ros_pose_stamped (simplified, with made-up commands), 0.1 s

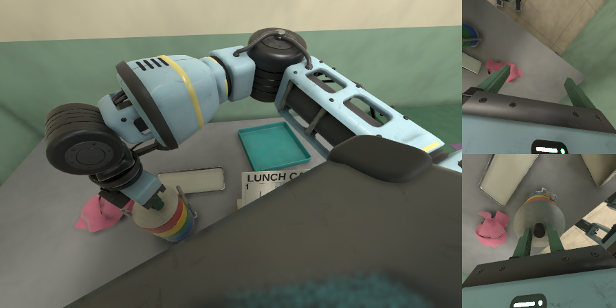R 354 60 222, 0 0 -100, -83 -55 0, 30. L 331 436 344, 0 0 -100, 0 100 0, 110. Base. Head -29 52. Camera 144 -36 573, 54 -30 -78, -48 -88 0
right_pose: {position: {x: 0.3541, y: 0.0599, z: 0.2220}, orientation: {x: 0.881, y: -0.473, z: 0.000, w: 0.001}}
right_gripper: {position: 0.0304}
left_pose: {position: {x: 0.3310, y: 0.4361, z: 0.3443}, orientation: {x: 0.000, y: 1.000, z: 0.000, w: 0.000}}
left_gripper: {position: 0.1100}
base: {forward: 0.0000, left: 0.0000, turn_left: 0.000}
head: {pan: -0.500, tilt: 0.901}

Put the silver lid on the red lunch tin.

right_pose: {position: {x: 0.3541, y: 0.0600, z: 0.2225}, orientation: {x: 0.881, y: -0.474, z: -0.001, w: 0.002}}
right_gripper: {position: 0.0397}
left_pose: {position: {x: 0.3311, y: 0.4361, z: 0.3444}, orientation: {x: 0.000, y: 1.000, z: 0.000, w: 0.000}}
base: {forward: 0.0003, left: 0.0001, turn_left: 0.000}
head: {pan: -0.499, tilt: 0.901}
